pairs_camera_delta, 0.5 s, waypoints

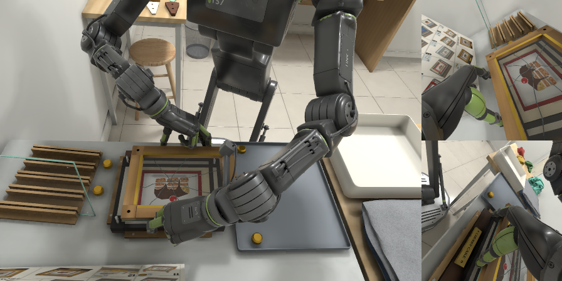R -72 17 764, -6 79 62, 99 -4 14, 96, tips 16 -12 123, 24 106 124, 6 106 125, -10 40 66, -21 39 60. L -62 178 618, -11 50 86, 99 -5 15, 96, tips 11 10 122, 22 -101 125, 6 -107 125, -10 -40 66, -21 -39 59. Base. Camera 1452, 9 -66 -75

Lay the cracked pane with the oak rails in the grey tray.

R: position x=+84 y=+2 z=+6 rotation rx=-0.7 ry=+0.0 rz=+0.1 thumb thumb_x=-10 thumb_y=-2 thumb_z=-2 index index_x=+0 index_y=+0 index_z=+0 middle middle_x=-5 middle_y=-2 middle_z=+0 ring ring_x=+0 ring_y=+0 ring_z=+0 little little_x=+0 little_y=+0 little_z=+0 | L: position x=+83 y=-5 z=+16 rotation rx=+0.7 ry=+0.8 rz=+0.8 grip=-14 thumb thumb_x=+7 thumb_y=-2 thumb_z=+1 index index_x=+7 index_y=+9 index_z=+2 middle middle_x=+0 middle_y=-1 middle_z=+0 ring ring_x=+0 ring_y=+0 ring_z=+0 little little_x=+0 little_y=+0 little_z=+0 | base forward=+0 left=+0 turn_left=+0.0
